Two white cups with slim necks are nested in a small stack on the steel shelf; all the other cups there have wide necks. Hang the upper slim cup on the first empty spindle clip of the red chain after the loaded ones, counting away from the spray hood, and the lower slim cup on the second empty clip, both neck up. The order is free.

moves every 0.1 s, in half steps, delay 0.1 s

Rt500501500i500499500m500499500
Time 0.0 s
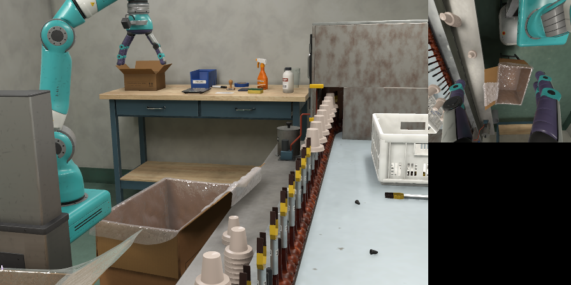C512 R451521622500600500404500528106t500437622i510562623m490562623e398503612

R506504499500496498500t500509500i500491500m500491500
R516512499500492496500t500512500i500488500m500488500
R532524499501484492500t500511500i500489500m500489500
R548534500501476486500t500509499i500490499m500490499
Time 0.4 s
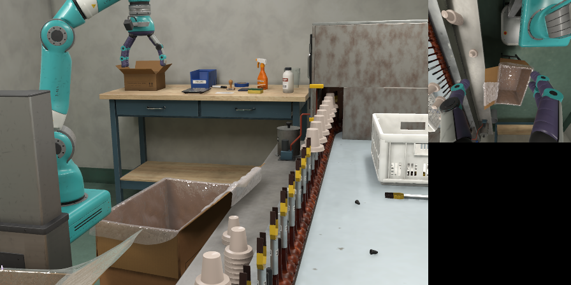C512 R453523621502600500403502524092t500446623i510553624m490553624e398503611

R556544499500472482500t500507499i500490499m500490499
R560552499500468480500t500506500i500489500m500489500
R560556499498466478500t500506500i500488500m500488500
R558558499496466478500t500507500i500495500m500495500
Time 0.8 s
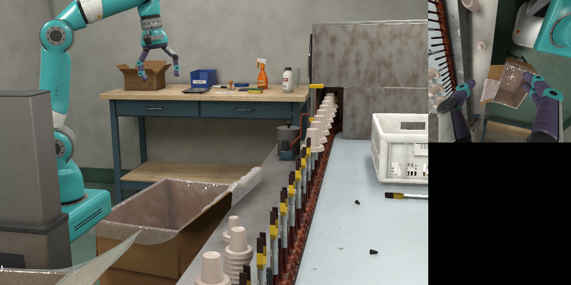C512 R463531621512599502401511507075t500454622i510543623m490543623e398503611

R554560499496466478500t500507500i500495500m500495500
R552562499494464478500t500508500i500496500m500496500
R550562498492464477500t500499500i500497500m500497500
R548564498490466477500t500509500i500489499m500489499
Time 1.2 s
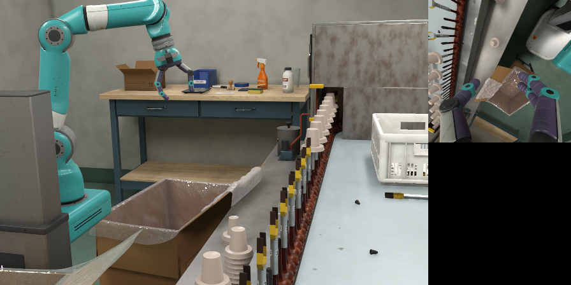C512 R476545621527596504406527479058t500462622i510535623m490535623e397503611

R546564498490466479500t500502500i500499500m500499500
R544566498488466479500t500503500
R544568498488468479500t500500499
R540568499486468477500t500501500
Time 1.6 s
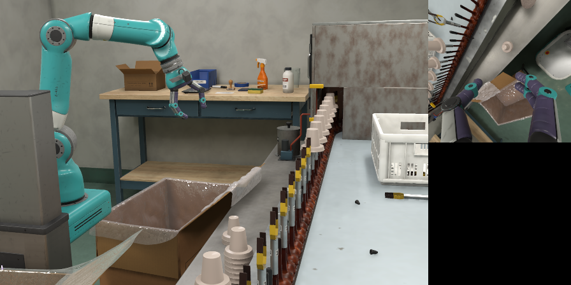C512 R486559621539592505419537455052t500465622i510532623m490532623e398503611

R538568499484468477500
R538570499482468477500
R538572499482468479500
R534572499482470479500
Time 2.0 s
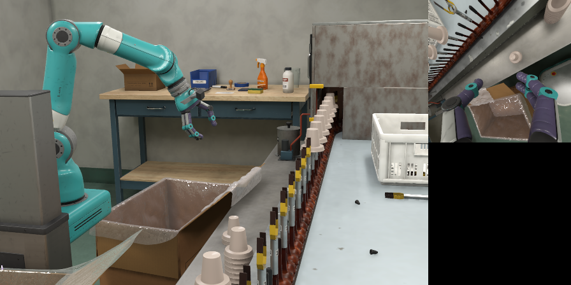C512 R494573621551586505437542435052t500466622i510533623m490533623e402503611

R532572499480470478500
R532572499478470478500
R530574499478470480500
R530576497478472480500
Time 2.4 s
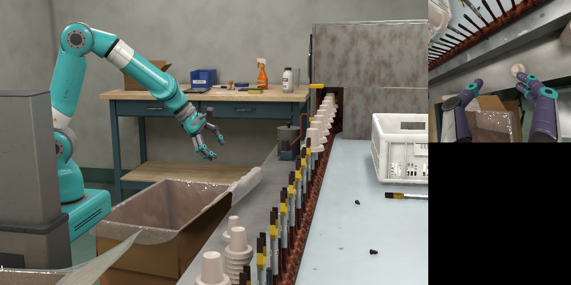C512 R502587621562578506458539418052t500466622i510533623m490533623e411505612

R526576498478474478500
R524576500476474478500
R522576500474474478500
R520576500474474480500
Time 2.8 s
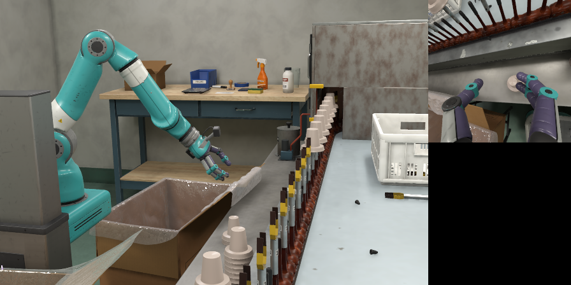C512 R507601620571570506477531408052t500466622i510533623m490533623e424511613

R518578498474476480500
R514576499474478478500
R510570501474480480500
R506562501477484484500
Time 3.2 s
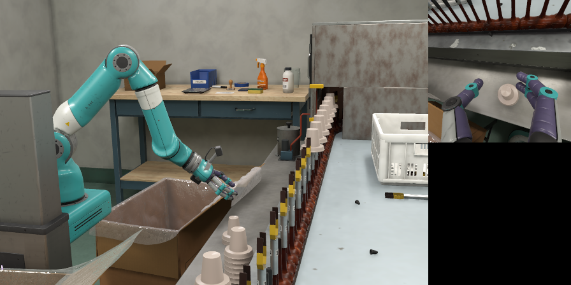C512 R511618620580560507498513401052t500466622i510533623m490533623e439521614

R504550500483486487500
R502538500487490489500
R502522500491494493500
R500510502
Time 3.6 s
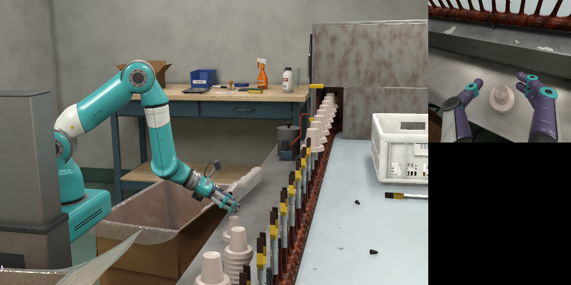C512 R512626620584554507507502400052t500466622i510533623m490533623e449532615

hold
hold
R500504500t500501500i500499500m500499500
R496520500t500505500i500495500m500495500
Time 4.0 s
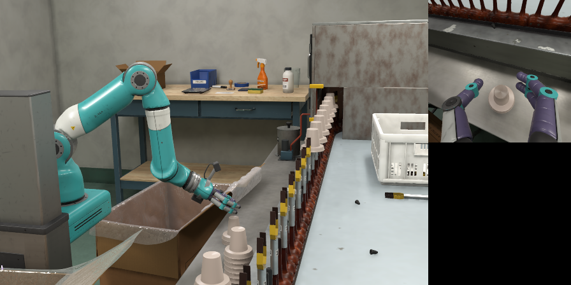C512 R512628620584553507508500400052t500466622i510533623m490533623e450533615

R494536501
R494550501t500505500i500495500m500495500
R496554500t500505500i500495500m500495500
R498548500t500505500i500495500m500495500
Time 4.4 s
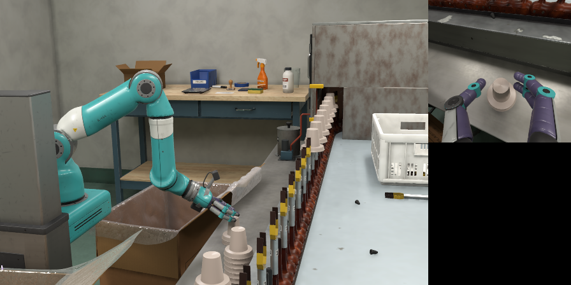C512 R511636620584553507508500400043t500471622i510528623m490528623e454539616

R500538500t500505500i500495500m500495500
R498522500t500506500i500495500m500495500
Rt500506500i500495500m500495500
R500500500t500506500i500495500m500495500
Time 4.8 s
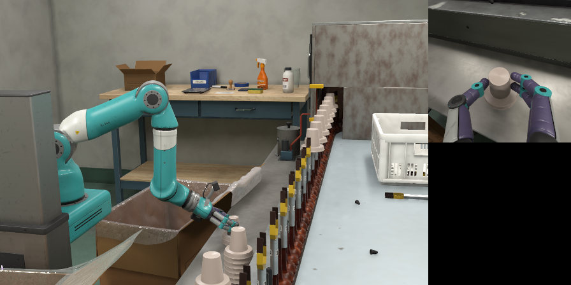C512 R511642620584553507508500400032t500477623i510523623m490523623e458547616

Rt500500499i500495500m500499500
Rt500504498i500498499m500497499
Rt500509497i500495498m500494498
Rt500514496i500493498m500491498
Ri500492498m500491498
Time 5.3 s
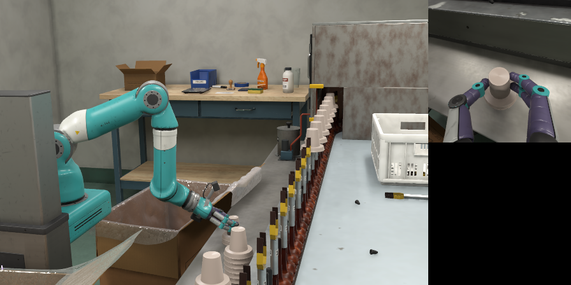C512 R511642620584553507508500400029t500478622i510521623m490522623e458547616

R500496500
R500478500m500490497
R502458500
R502434500
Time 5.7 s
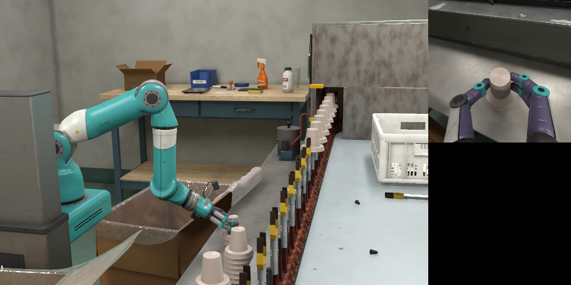C512 R511641620585553507508500400027t500480622i510521623m490522623e457545616

R506418499
R510404501
R514396499
R518392498500500502500
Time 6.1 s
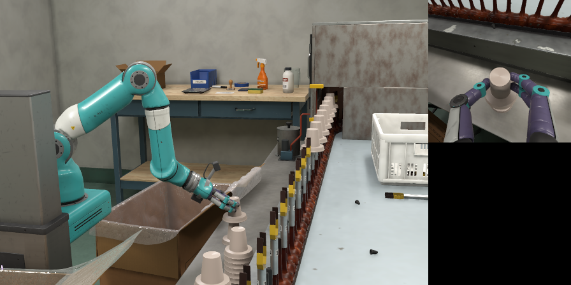C512 R512625620585553507508500400027t500480622i510521623m490522623e448531615

R524394498
R530396499500500502500
R534396499500502502500
R540398497
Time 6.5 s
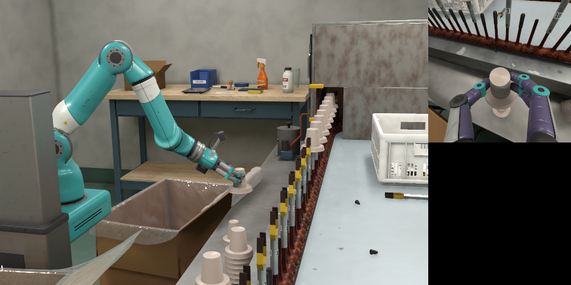C512 R516606620584554507508500400027t500480622i510521623m490522623e434517613

R546400498498502502500
R554406497
R558412497500502502500
R556426495
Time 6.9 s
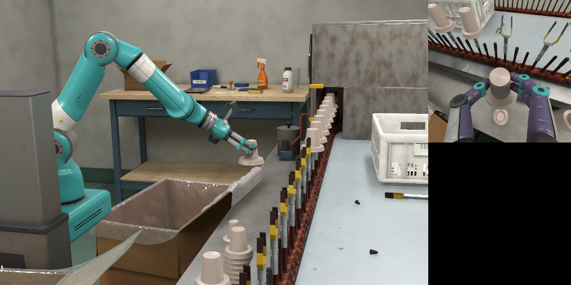C512 R526582620583555506507500400027t500480622i510521623m490522623e426512613

R552440496
R546456498500502500500
R542466498
R526480498
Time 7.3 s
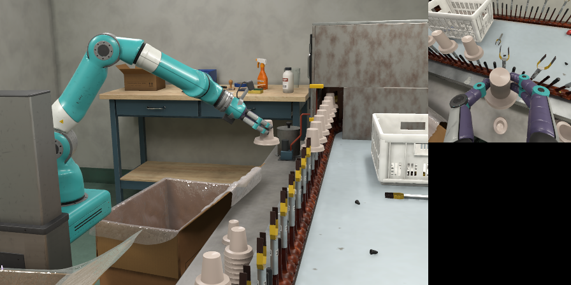C512 R537569619583556505506500400027t500480622i510521623m490522623e429513612

R510492499500500500500
hold
hold
R522490498500500498500
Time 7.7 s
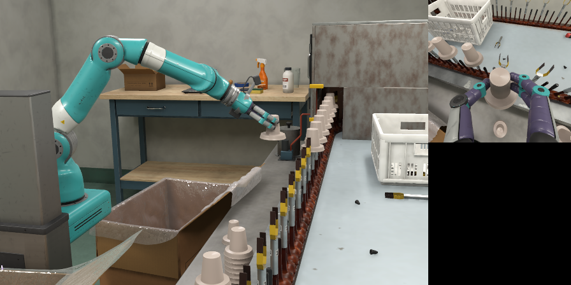C512 R540567618582556505506500400027t500480622i510521623m490522623e431515612

R546478496
R568474496500502496500
R578478495501502494500
R578492495
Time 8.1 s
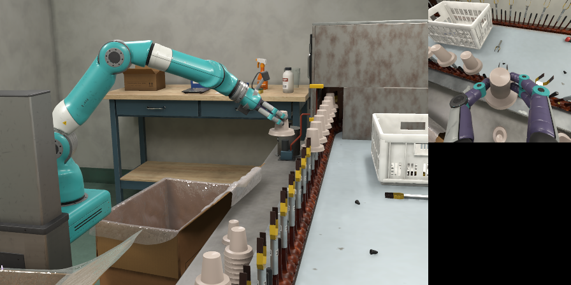C512 R548563618583555504505500400027t500480622i510521623m490522623e437519612

R570512496500502496500
R554532497
R536548499
R518556498
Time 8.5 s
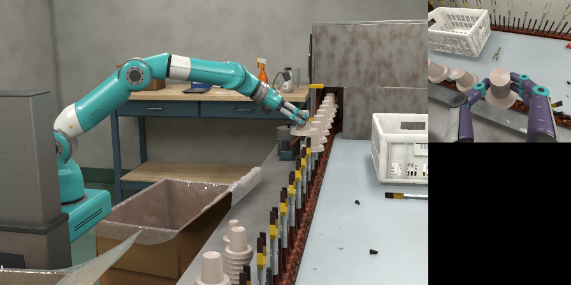C512 R562565617584554503504500400027t500480622i510521623m490522623e449531613

R508560497
R502554500
R500546500
R500534500
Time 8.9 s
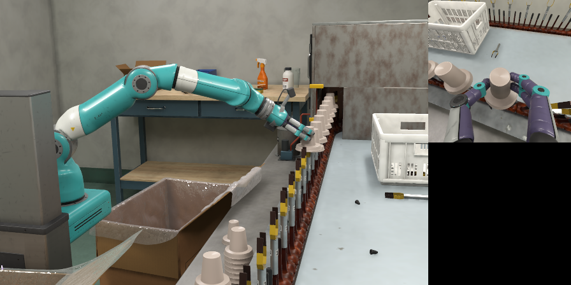C512 R565577617585553503504500400027t500480622i510521623m490522623e452536612

R500526500i500491498
R500514500
hold
hold
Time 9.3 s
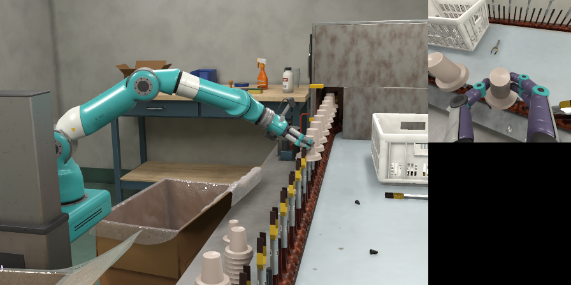C512 R565582617585553503504500400027t500480622i510520623m490522623e453537613

R498500500t500508497i500494498m500493498
R496498500t500503499i500498499m500498499
R490492499t500499500i500501500m500501500
R480486500t500498500i500502500m500502500
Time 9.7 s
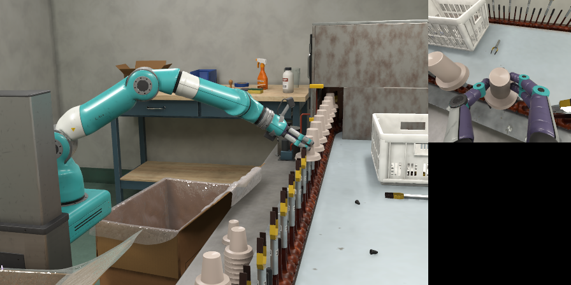C512 R564582617585553503504500400028t500479622i510521623m490522623e453537613

R460480499t500497500i500503500m500503500
R438476499t500496500i500504500m500505500
R416480501500498502500t500489500i500511500m500511500
R404494504500498504500t500490500m500508500
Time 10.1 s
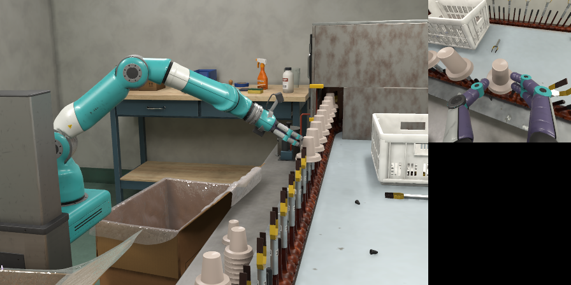C512 R555578617585553503504500400035t500475622i510524623m490526623e446528612

R400514507501498506500
R406534506501498508500
R412554508499498508500
R418568509499496508500
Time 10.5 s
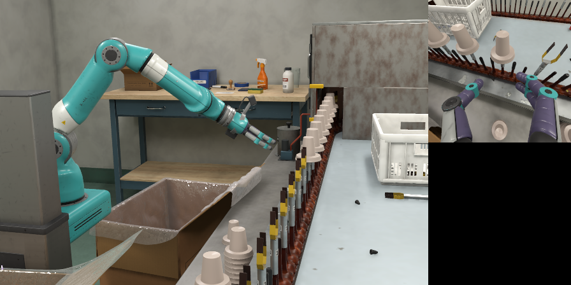C512 R535582618583555504505500400051t500467622i510533623m490532623e433516612

R426580508499496508500
R436588508501498508500
R446596507501498508500
R454598506499498508500
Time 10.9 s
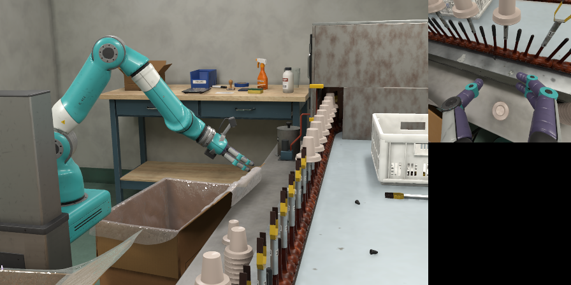C512 R520599619580559506507500400052t500466622i510533623m490533623e431515613

R462598503499498508500
R470598503499498508500
R478588502
R484576501500500504500
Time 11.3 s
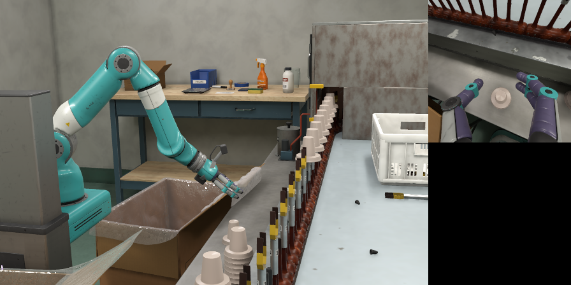C512 R513619620577563506509500400052t500466622i510533623m490533623e440522614

R488558501
R494544501
R498524500
hold
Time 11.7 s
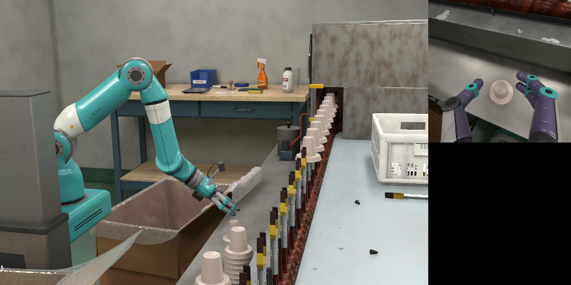C512 R511630620576564506508500400052t500466622i510533623m490533623e448530615

hold
R498500500
hold
R500504500t500504500i500496500m500496500
R500520500t500505500i500495500m500495500
R500538500t500505500
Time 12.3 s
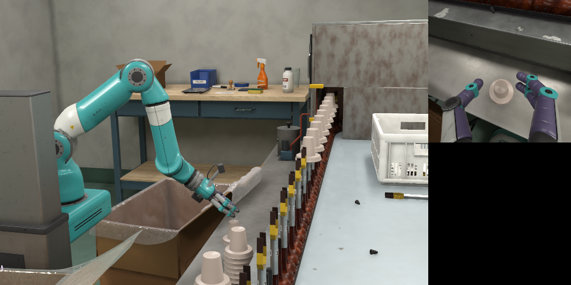C512 R511631620576564507508500400051t500467622i510533623m490532623e449531615

R500552502t500505500i500495500m500495500
R500556500t500505500i500495500m500495500
R500550500t500505500i500495500m500495500
R500538500t500505500i500495500m500495500
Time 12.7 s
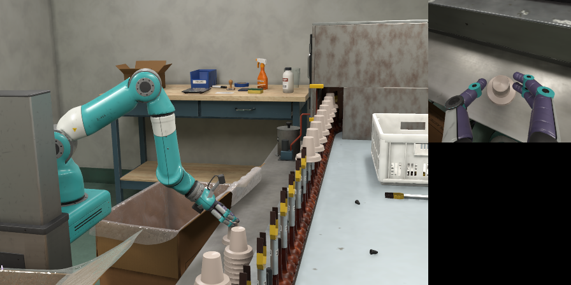C512 R511640620576564507508500400039t500473622i510527623m490527623e454539616

R500520500t500505500i500495500m500495500
Rt500505500i500495500m500495500
R500500500t500501500i500495500m500500501
Ri500495500m500501500
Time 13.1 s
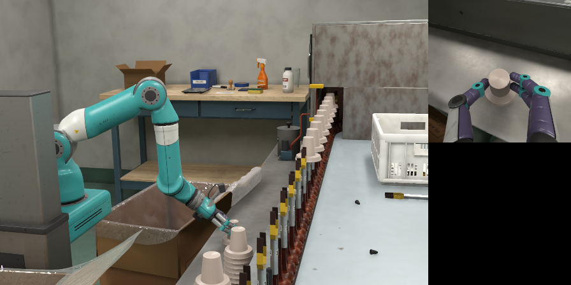C512 R511645620576564506508500400030t500477623i510521623m490522623e456544616

Rt500503499i500499499m500498499
Rt500509497i500496498m500494498
Rt500513496i500493498m500491498
Rt500513496i500491498m500490498
R500496500
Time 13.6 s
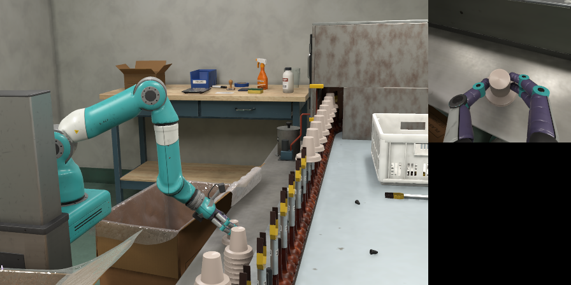C512 R511645620576564506508500400028t500479622i510520623m490522623e456544616

R500478500
R500454500
R502426498
R506406495
